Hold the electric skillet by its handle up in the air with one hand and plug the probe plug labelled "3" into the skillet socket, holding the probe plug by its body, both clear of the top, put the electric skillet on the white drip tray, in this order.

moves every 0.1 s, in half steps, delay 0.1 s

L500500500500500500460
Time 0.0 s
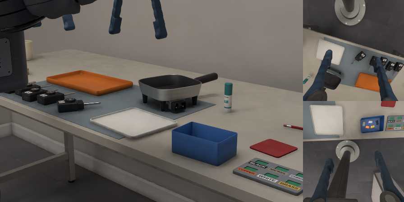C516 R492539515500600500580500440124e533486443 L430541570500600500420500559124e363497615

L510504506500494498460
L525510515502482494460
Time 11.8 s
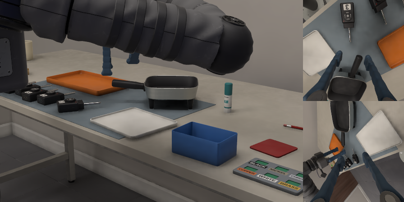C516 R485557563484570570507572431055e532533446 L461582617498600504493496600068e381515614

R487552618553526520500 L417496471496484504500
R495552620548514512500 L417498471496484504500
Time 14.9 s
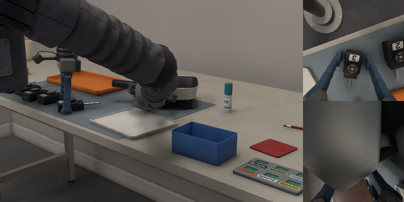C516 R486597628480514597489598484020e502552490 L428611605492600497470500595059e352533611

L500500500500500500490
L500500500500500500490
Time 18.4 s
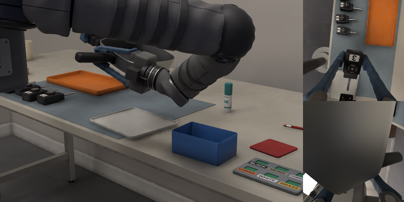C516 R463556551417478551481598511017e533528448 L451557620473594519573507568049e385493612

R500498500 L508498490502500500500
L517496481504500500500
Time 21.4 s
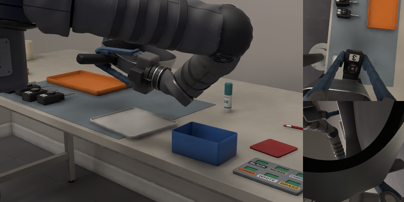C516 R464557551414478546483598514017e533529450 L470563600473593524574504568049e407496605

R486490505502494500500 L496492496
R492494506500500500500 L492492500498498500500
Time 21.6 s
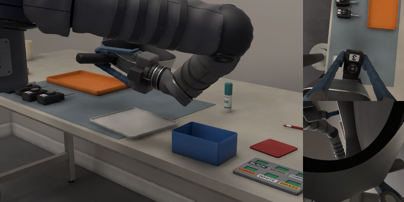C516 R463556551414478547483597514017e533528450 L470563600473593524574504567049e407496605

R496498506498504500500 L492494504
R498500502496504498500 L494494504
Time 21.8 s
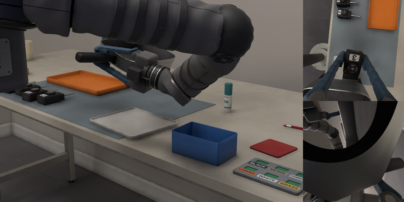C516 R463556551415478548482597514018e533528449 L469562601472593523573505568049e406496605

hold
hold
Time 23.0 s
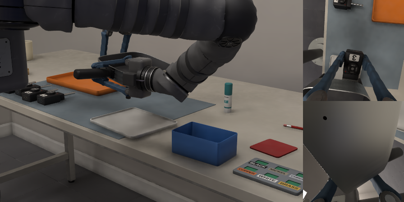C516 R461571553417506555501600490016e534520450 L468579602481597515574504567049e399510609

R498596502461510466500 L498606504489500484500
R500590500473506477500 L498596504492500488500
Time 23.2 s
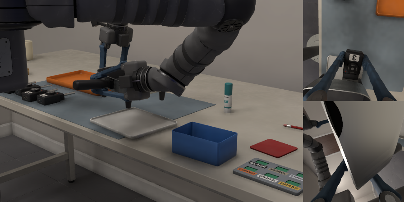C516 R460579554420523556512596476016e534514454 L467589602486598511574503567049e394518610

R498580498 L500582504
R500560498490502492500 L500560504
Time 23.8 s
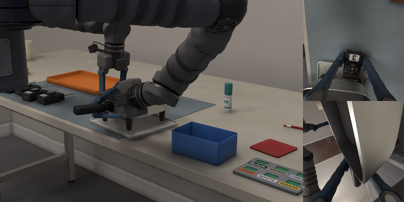C516 R460596554425537555520592466016e532517460 L467607602491599507574502567049e391530609

hold
R502502498 L500504504
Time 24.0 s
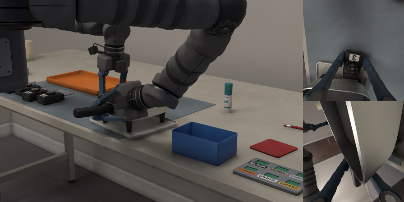C516 R460598554425537555521592466016e532518461 L467608602492599507574501567049e391531609

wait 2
R500498500504500496500 L500500500500500500500
hold
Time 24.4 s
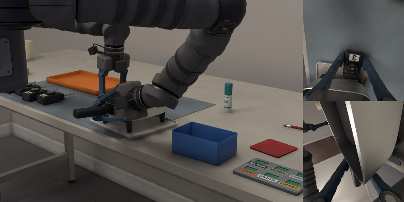C516 R460598554425538555521592466016e532518461 L467608602492599507574501567049e391531609

hold
hold
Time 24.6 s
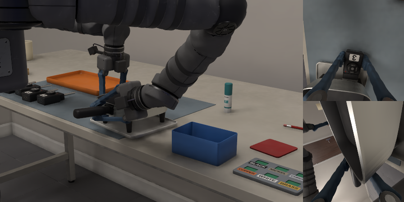C516 R460598554426537555521592467016e532518460 L467608602492599507574501567049e391531609

R500498500502500496500
hold
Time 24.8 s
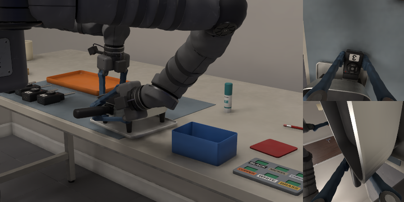C516 R460598554426537556521592467016e532518460 L467608602492599507574501567049e391531609

hold
R500498500502498498500
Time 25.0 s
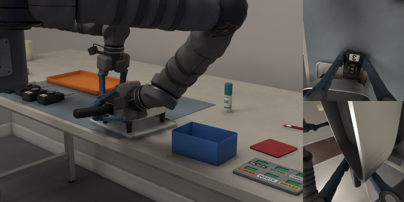C516 R460598554426538556522592467016e532518460 L467608602492599507574501567049e391531609

R500500500500498502539 L500500500500500500519
hold
hold
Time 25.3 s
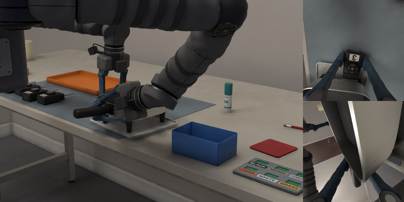C516 R460598554426537556521592467016e532519460 L467608602492599507574501567049e391531609

hold
hold
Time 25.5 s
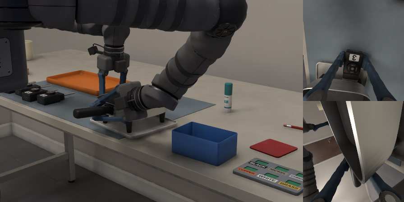C516 R460598555426537556521592467018e532519460 L467608602492599507574501567052e391531609

hold
R502500496498500500500 L500498500
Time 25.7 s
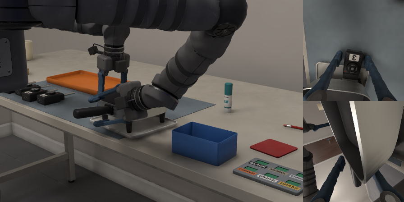C516 R460598555426537556521592467055e532519460 L467608602492599507574501567068e391531609

R514496489492500502500 L500488500502500502500
R529486477 L502472502
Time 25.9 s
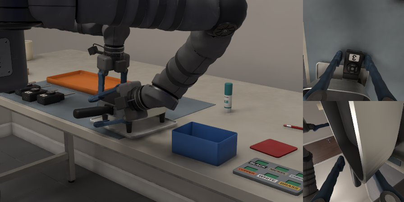C516 R460598554426537556521592467055e532518460 L467608602492599507574501567068e391531609

R549468464494498502500 L504448498
R558448454 L506426496
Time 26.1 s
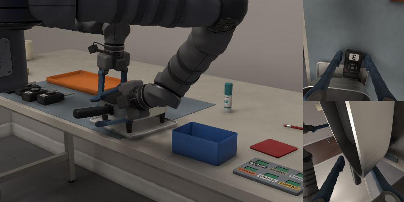C516 R462597553425538555521591464055e532516459 L467606602492599508574501567068e391529610

R554418460 L506406496
R537398469 L504400496
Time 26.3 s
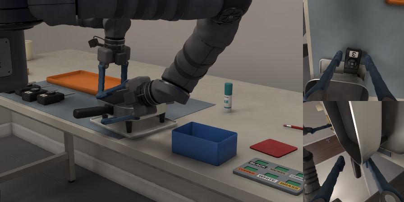C516 R467593549425539554520591463055e534511456 L468600602492599508574501567068e391526610

R525388481 L500400498
R519390487 L500410500
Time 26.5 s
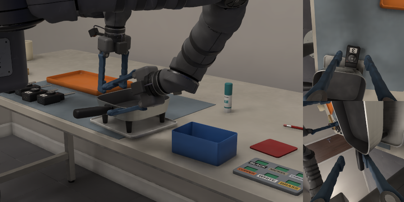C516 R471585546425539554520591463055e534503451 L468591601492599508574500567068e392521611

R514410491 L500428500
R508434492 L500450500
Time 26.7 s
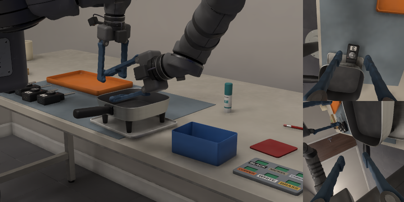C516 R473575545425539554521591463055e534495448 L468583601492599508574500567068e392516612

R504466496 L500472500
R502486498 L500488500
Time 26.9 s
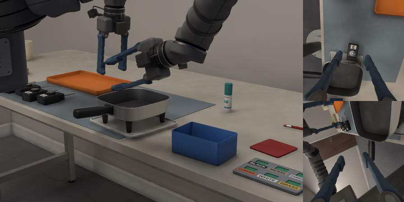C516 R474568544425539554521591463055e533489445 L468578601492599508574501567068e392513612

hold
hold
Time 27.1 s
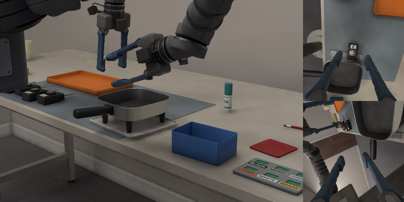C516 R474566544425539553521591463055e533488445 L468576601492599508574501567068e392512612

hold
hold
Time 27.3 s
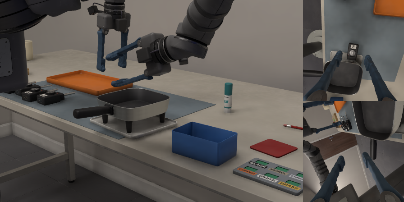C516 R474566544425539553521591463055e533488445 L468576601492599508574501567068e392512612

hold
hold
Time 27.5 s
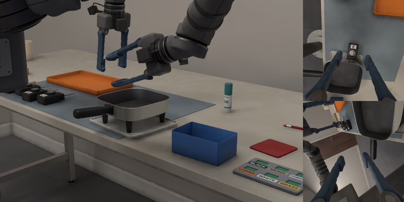C516 R474566544425539553521591463055e533488445 L468576601492599508574501567068e392512612

hold
hold
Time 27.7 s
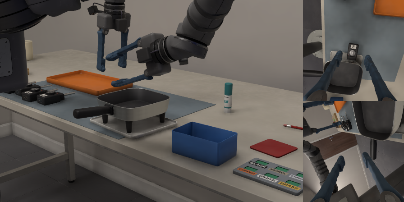C516 R474566544425539553521591463055e533488445 L468576601492599508574501567068e392512612

hold
hold
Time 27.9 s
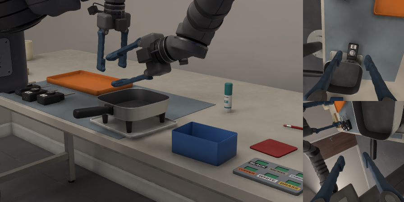C516 R474566544425539553521591463055e533488445 L468576601492599508574501567068e392512612

done
